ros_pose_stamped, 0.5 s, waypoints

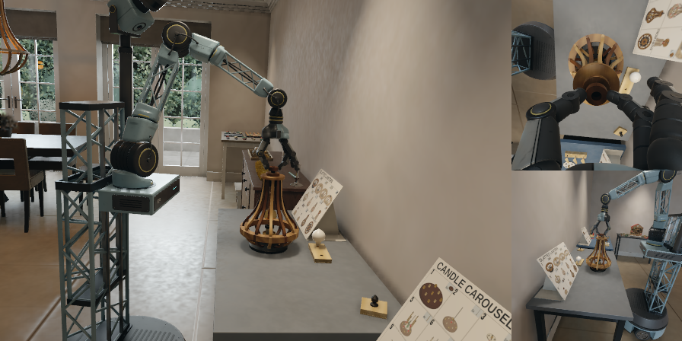R 586 206 368, 1 0 -100, 96 28 1, 33, tips 0 -30 175, 30 95 176, 0 27 178, -30 94 177. Base. Camera 655 -1475 674, -8 98 -20, 99 10 5
pose: {position: {x: 0.5856, y: 0.2060, z: 0.3678}, orientation: {x: 0.601, y: 0.799, z: 0.002, w: 0.004}}
gripper: {position: 0.0332}
thumb: {thumb_x: 0.0000, thumb_y: -0.0298, thumb_z: 0.1754}
index: {index_x: 0.0303, index_y: 0.0950, index_z: 0.1760}
middle: {middle_x: 0.0000, middle_y: 0.0267, middle_z: 0.1778}
ring: {ring_x: -0.0303, ring_y: 0.0944, ring_z: 0.1767}
base: {forward: 0.0000, left: 0.0000, turn_left: 0.000}

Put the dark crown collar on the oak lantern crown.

pose: {position: {x: 0.5855, y: 0.2062, z: 0.3590}, orientation: {x: 0.601, y: 0.799, z: 0.002, w: 0.004}}
gripper: {position: 0.0182}
thumb: {thumb_x: 0.0000, thumb_y: -0.0183, thumb_z: 0.1721}
index: {index_x: 0.0303, index_y: 0.0948, index_z: 0.1761}
middle: {middle_x: 0.0000, middle_y: 0.0102, middle_z: 0.1719}
ring: {ring_x: -0.0303, ring_y: 0.0943, ring_z: 0.1768}
